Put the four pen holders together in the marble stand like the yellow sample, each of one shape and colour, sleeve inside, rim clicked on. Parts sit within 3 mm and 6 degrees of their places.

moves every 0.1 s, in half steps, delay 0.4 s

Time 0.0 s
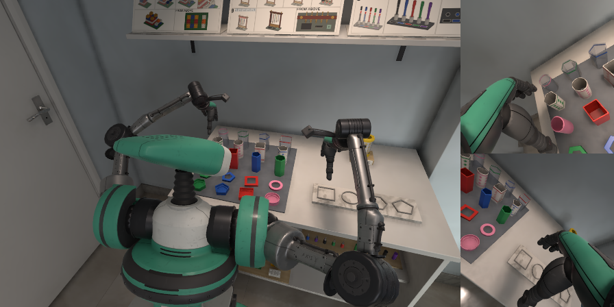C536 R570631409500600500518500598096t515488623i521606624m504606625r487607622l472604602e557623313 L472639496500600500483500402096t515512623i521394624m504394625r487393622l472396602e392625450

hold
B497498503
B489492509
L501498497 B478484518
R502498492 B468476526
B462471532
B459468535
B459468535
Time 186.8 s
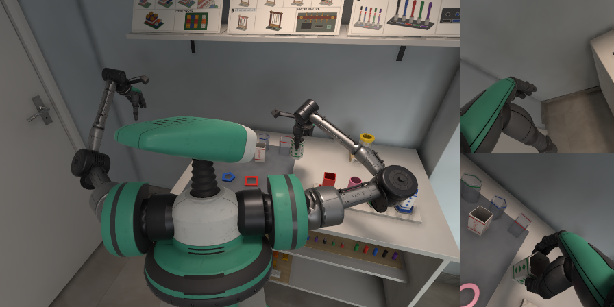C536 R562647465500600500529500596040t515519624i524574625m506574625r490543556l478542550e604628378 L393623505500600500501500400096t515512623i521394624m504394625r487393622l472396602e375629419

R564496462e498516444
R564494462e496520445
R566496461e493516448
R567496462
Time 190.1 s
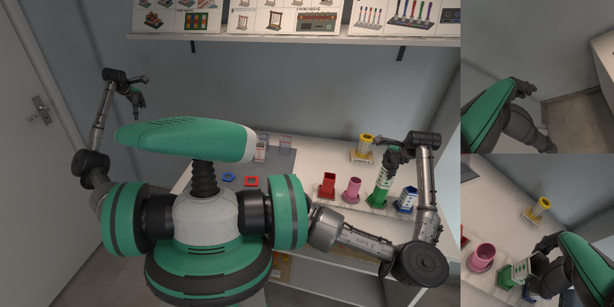C536 R631652422500600500531500595040t515519624i524574625m506574625r490543556l478542550e597641330 L393623505500600500501500400096t515512623i521394624m504394625r487393622l472396602e375629419

hold
R500502500
R500516500
R502532499
R502550499
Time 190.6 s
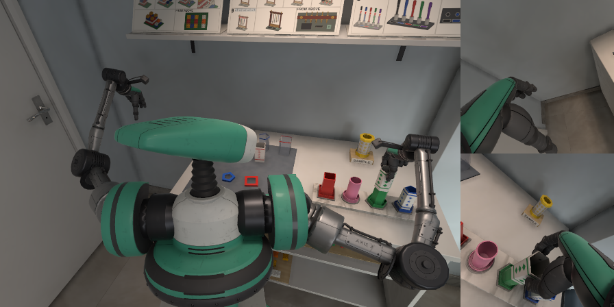C536 R630654422500600500531500595040t515519624i524574625m506574625r490543556l478542550e596641329 L393623505500600500501500400096t515512623i521394624m504394625r487393622l472396602e375629419

R500560500e489514486
R499560498e488516484
R499550498e489512486
R500536500e494506492
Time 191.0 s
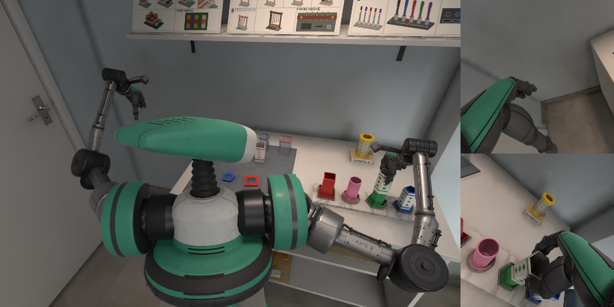C536 R631659422500600500531500595040t515519624i524574625m506574625r490543556l478542550e595642328 L393623505500600500501500400096t515512623i521394624m504394625r487393622l472396602e375629419

R500524500t501516497i500491499m499492498
R500508500t500506499i500497499m500497499
Rt500499500i500501500m500501500
hold
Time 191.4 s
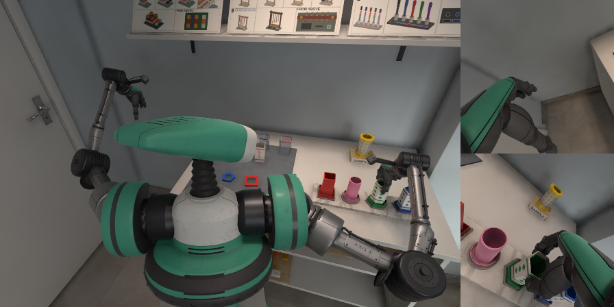C536 R630670422500600500531500595040t515519624i524574625m506575625r490543556l478542550e593644325 L393623505500600500501500400096t515512623i521394624m504394625r487393622l472396602e375629419

R500500500t500499500i500502500m500502500
Rt500499500i500502500m500502500
Rt500495500i500506500m500506500r500499501l500499501
Rt500495500r500499502l501497503
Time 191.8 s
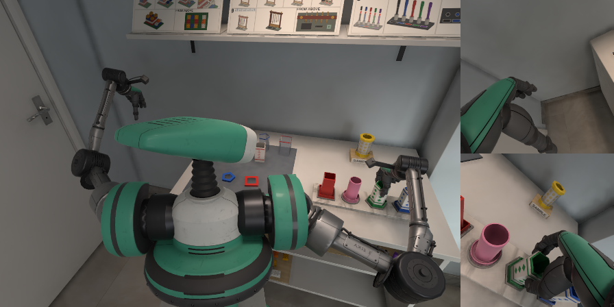C536 R630672422500600500531500595044t515517624i524576625m506576625r490543556l478542550e592645324 L393623505500600500501500400096t515512623i521394624m504394625r487393622l472396602e375629419

Rr500498506l500499504
Rm500501500r500499504l501498504
R500496500r500497504l500499505
R500478500r500498504
R497460500l500500504
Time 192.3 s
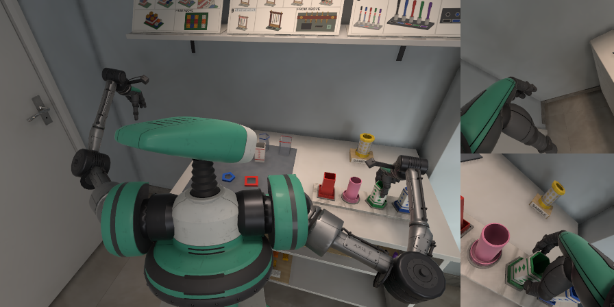C536 R630673422500600500531500595053t515513624i524581625m506581625r490542557l478541551e592645324 L393623505500600500501500400096t515512623i521394624m504394625r487393622l472396602e375629419

R489448506l501500502
R476450515r500501501
R451468532r500501501e513496520
R428486547r500501501
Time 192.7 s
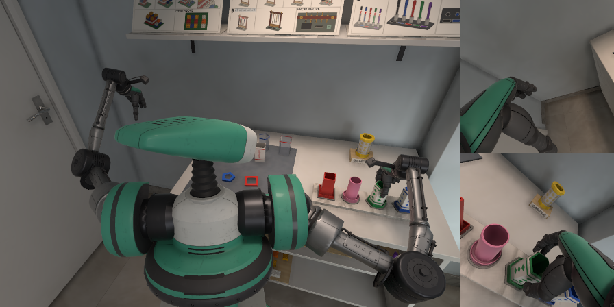C536 R631671422500600500531500595056t515511624i524582625m506582625r490539562l478539557e593644325 L393623505500600500501500400096t515512623i521394624m504394625r487393622l472396602e375629419

R415496557r500501501
R407498560
R406500561e522486543
R406500561e524486555
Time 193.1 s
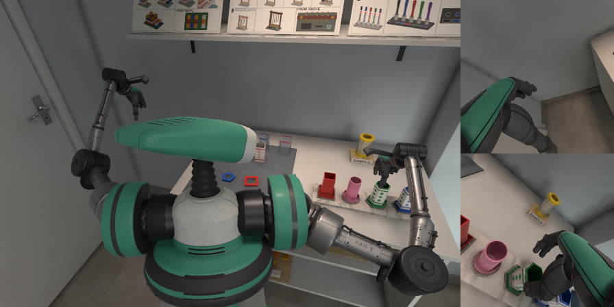C536 R625662425500600500531500595056t515511624i524582625m506582625r490540565l479539559e595642328 L393623505500600500501500400096t515512623i521394624m504394625r487393622l472396602e375629419

R406500561501500502500e524484565
R404500559e523484570
R404498559
R407498560
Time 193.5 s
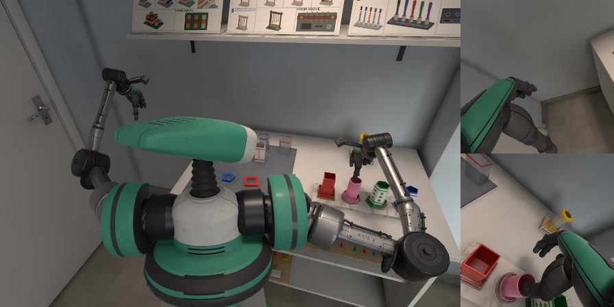C536 R607661438500600499532500595056t515511624i524582625m506582625r490540566l479539559e599639335 L393623505500600500501500400096t515512623i521394624m504394625r487393622l472396602e375629419

R407500560
R406500561
R406500561
R406498561
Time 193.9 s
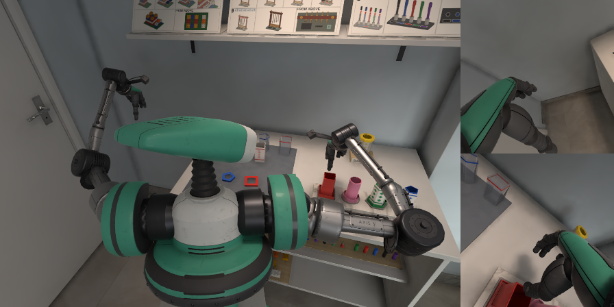C536 R587661451500600500532500595056t515511624i524582625m506582625r490540566l479539559e604635350 L393623505500600500501500400096t515512623i521394624m504394625r487393622l472396602e375629419

R407498560
R406498558
R406500558e461480602
R406500561
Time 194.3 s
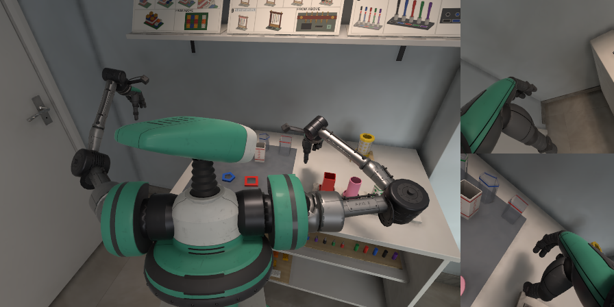C536 R568661464500600500532500595056t515511624i524582625m506582625r490540566l479539559e605630371 L393623505500600500501500400096t515512623i521394624m504394625r487393622l472396602e375629419

R407498560
R407498560501500502500
R407500560
R407500560e423486578
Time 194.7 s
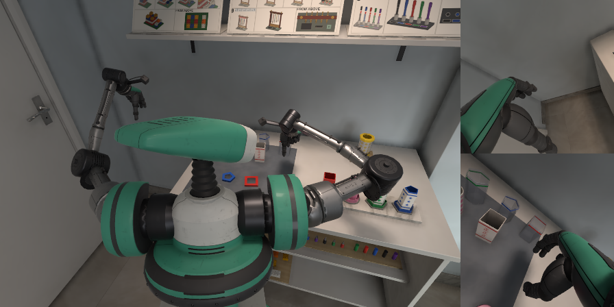C536 R549661478500600500532500595056t515511624i524582625m506582625r490540566l479539559e599627393 L393623505500600500501500400096t515512623i521394624m504394625r487393622l472396602e375629419

R406498561e418486571
R407498560e414490565
R410504557e412496556
R418506554e415498547
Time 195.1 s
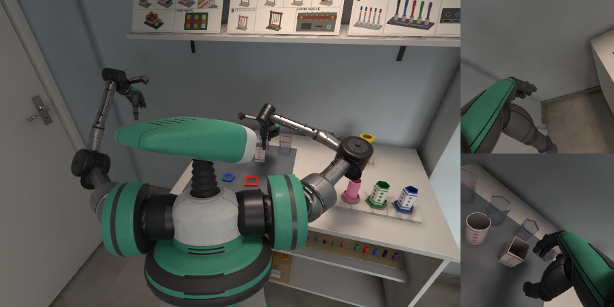C536 R529661491500600500532500595056t515511624i524582625m506582625r490540566l479539559e587624413 L393623505500600500501500400096t515512623i521394624m504394625r487393622l472396602e375629419

R440510537e436500531
R464518522
R486510511501500502500
hold
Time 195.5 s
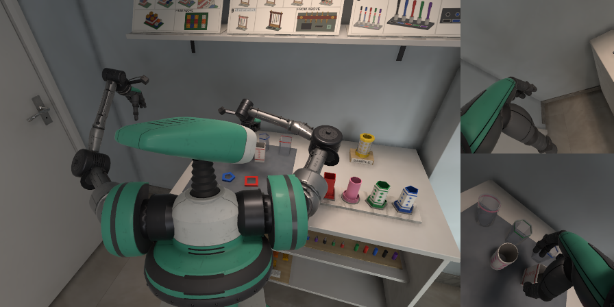C536 R510661504500600500532500595056t515511624i524582625m506582625r490540566l479539559e569622427 L393623505500600500501500400096t515512623i521394624m504394625r487393622l472396602e375629419

hold
hold
R501516502
R502532503
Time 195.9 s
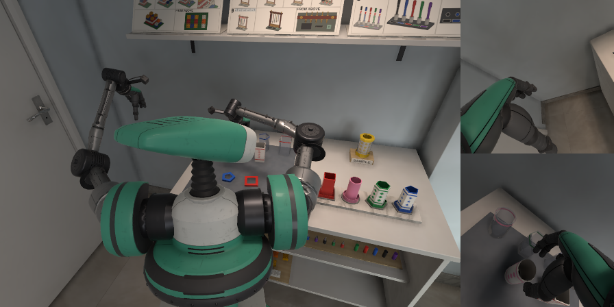C536 R501664510500600500532500595056t515511624i524582625m506582625r490540566l479539559e559622432 L393623505500600500501500400096t515512623i521394624m504394625r487393622l472396602e375629419

R504542502
R503542500
R499540498
R499534498
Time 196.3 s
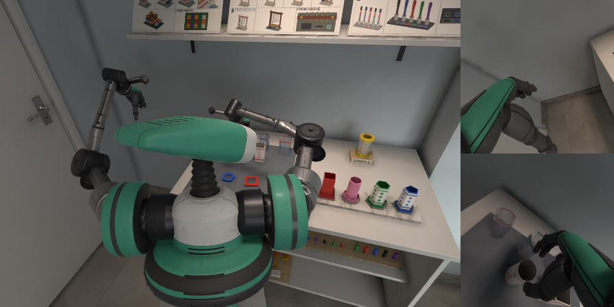C536 R501664510500600500532500595056t515511624i524582625m506582625r490540566l479539559e559623432 L393623505500600500501500400096t515512623i521394624m504394625r487393622l472396602e375629419

R499520498
hold
hold
Rt500503500i500497500m500497500
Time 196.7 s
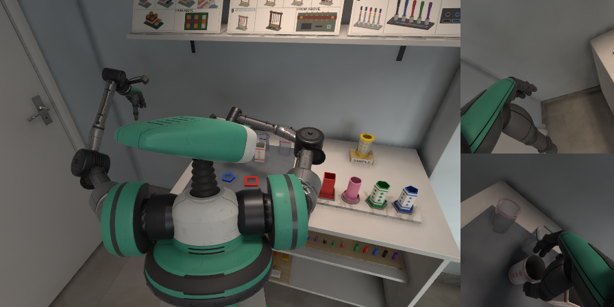C536 R502673511500600500532500595056t515511624i524582625m506582625r490540566l479539559e560627432 L393623505500600500501500400096t515512623i521394624m504394625r487393622l472396602e375629419

Rt500505500i500495500m500495500
Rt500505500i500495500m500495500
Rt500505500i500495500m500495500
Rt500504500i500495500m500495500
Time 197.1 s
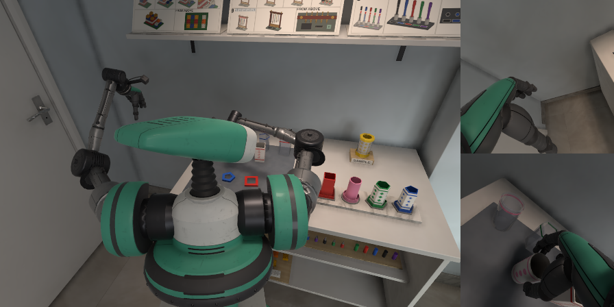C536 R501676510500600500532500595056t515511624i524582625m506582625r490540566l479539559e560628432 L393623505500600500501500400096t515512623i521394624m504394625r487393622l472396602e375629419

Rt500504500i500495500m500495500
Rt500499500i500495500m500499500
Rt500503499i499498499m500498499
Rt501513498i499495499m500495498r500500498l500500499
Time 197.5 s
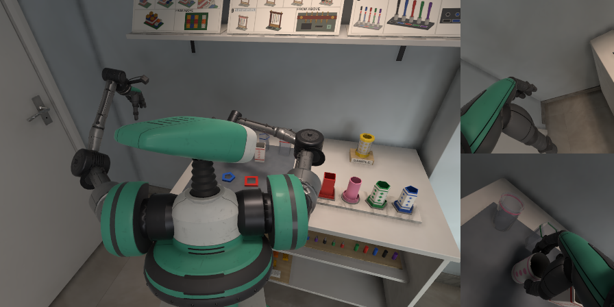C536 R501676510500600500532500595045t515516624i524577625m506577625r490540566l479539559e560628432 L393623505500600500501500400096t515512623i521394624m504394625r487393622l472396602e375629419

Rt502522496i499493498m500491497r500500497l500500497
Rt502523495i499491498m500490497l501500497
Ri499489498m499489497r500500497
R500496500r500500497l501501498
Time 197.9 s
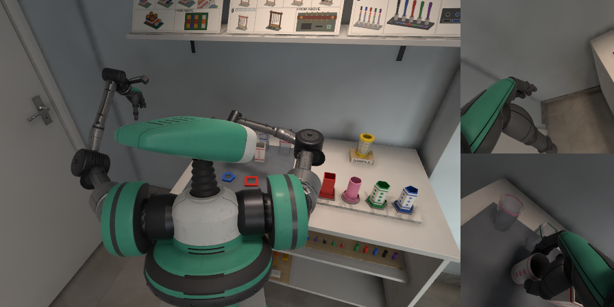C536 R501676510500600500532500595043t515516624i524573626m506574625r490540566l479539559e560628432 L393623505500600500501500400096t515512623i521394624m504394625r487393622l472396602e375629419

R502488499t501520496l500500498
R503476498m500489497r500500497l500500498
R506462495l500500498e503478498
R506448495r500501497l500501498
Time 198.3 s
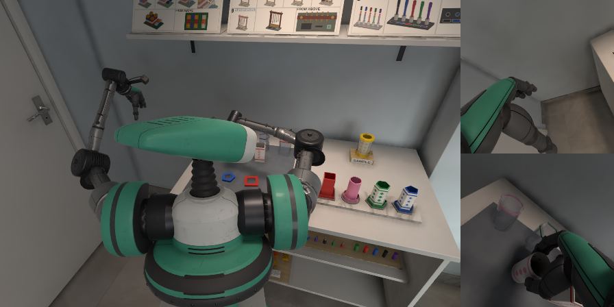C536 R501676510500600500532500595039t516520624i524573625m506574625r490540563l479539556e560628432 L393623505500600500501500400096t515512623i521394624m504394625r487393622l472396602e375629419

R508440494
R508440494
R509440496t500521495r499501498l500501499
R511444492
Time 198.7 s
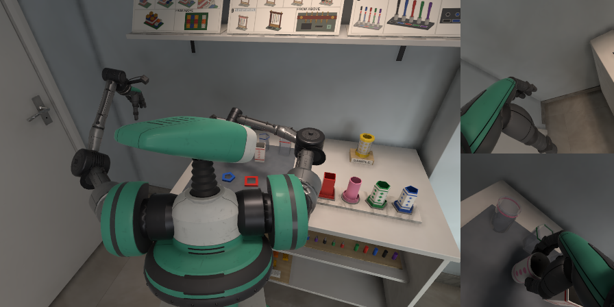C536 R502673510500600500532500595038t515519624i524573625m506573625r490540560l479539554e560626432 L393623505500600500501500400096t515512623i521394624m504394625r487393622l472396602e375629419

R522452483
R535464474499500498500
R549474466t502521495r500502499l500501499e548488474
R557484460e558492467
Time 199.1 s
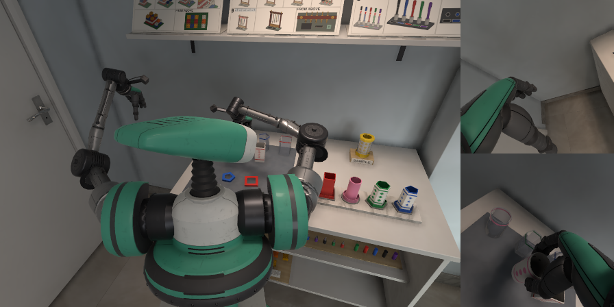C536 R504660509499600500532500595038t515519624i524572625m506573625r490541557l479540552e561621431 L393623505500600500501500400096t515512623i521394624m504394625r487393622l472396602e375629419

R560490457e561500462
R560490457e559502458
R561492454
R561496454
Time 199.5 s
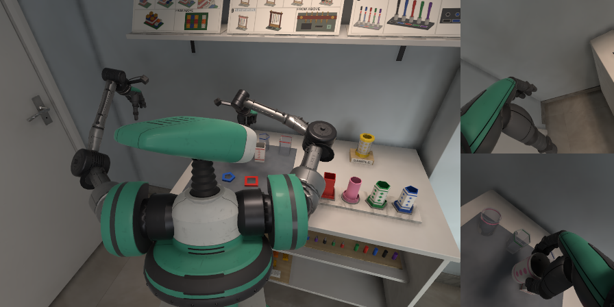C536 R510651504500600500532500595038t514519624i524572625m506573625r490542556l478541551e568618427 L393623505500600500501500400096t515512623i521394624m504394625r487393622l472396602e375629419

R560496457
R560496457
R560494457
R560494457
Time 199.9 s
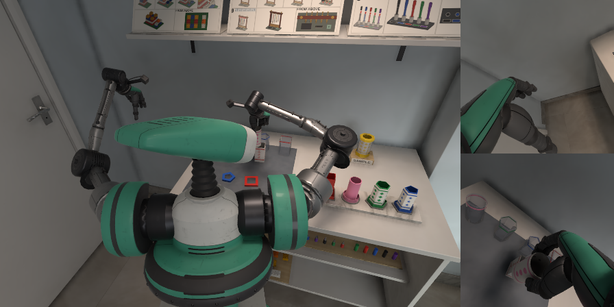C536 R523650494500600500532500595038t514519624i524572625m506573625r490543555l478542551e580619418 L393623505500600500501500400096t515512623i521394624m504394625r487393622l472396602e375629419

R560494457
R560494457
R560494457
R560494457
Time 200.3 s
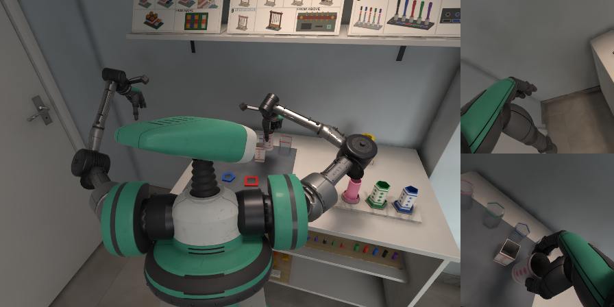C536 R535649485500600500532500595038t514519624i524572625m506573625r490543555l478542551e591621407 L393623505500600500501500400096t515512623i521394624m504394625r487393622l472396602e375629419

R559494456
R560496457
R560496457
R560494457
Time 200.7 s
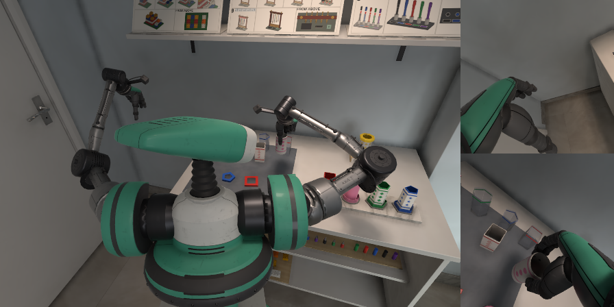C536 R548648476500600500532500595038t514519624i524572625m506573625r490543555l478542551e599624395 L393623505500600500501500400096t515512623i521394624m504394625r487393622l472396602e375629419

R562494456
R561494454
R560494457
R560494457e505520436
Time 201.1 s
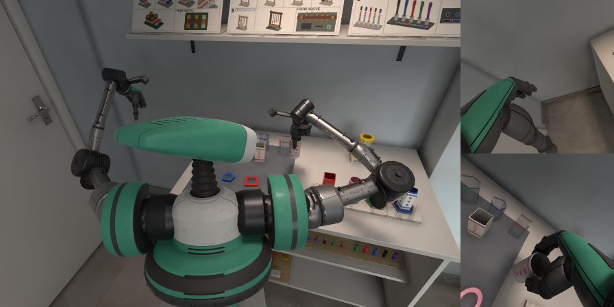C536 R560647466500600500532500595038t514519624i524572625m506573625r490543555l478542551e604627381 L393623505500600500501500400096t515512623i521394624m504394625r487393622l472396602e375629419

R560494457e502524439
R560496457500502500500e497524442
R560494457e495522446
R561496454
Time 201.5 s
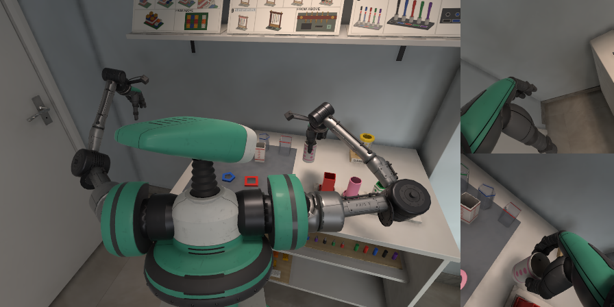C536 R573646457500600500532500595038t514519624i524572625m506573625r490543555l478542551e606630366 L393623505500600500501500400096t515512623i521394624m504394625r487393622l472396602e375629419

R560494457
R560494457
R560496457
R560496457500500497500
